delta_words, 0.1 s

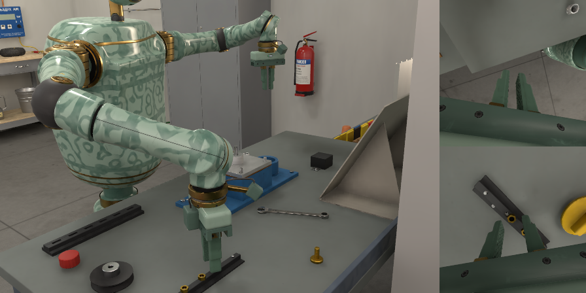R -34 452 712, 0 100 0, 33 0 -94, 30. L 157 279 1527, 0 100 0, -96 0 -28, 13. Base. Camera 491, -1 31 95, 100 4 0

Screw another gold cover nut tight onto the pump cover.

R down 9 away 1 tipaway 0 L right 0 B500500500
